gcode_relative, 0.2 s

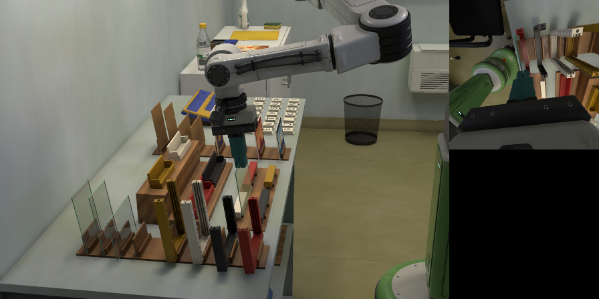R 450 322 243, -13 -1 -99, 99 5 -13, 1. Base. Camera 187 1586 778, 21 -91 -37, -98 -22 -3

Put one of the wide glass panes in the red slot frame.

G91 G1 X-4.6 Y-0.2 Z-13.0 A0.0 B0.0 C0.0 S3.6
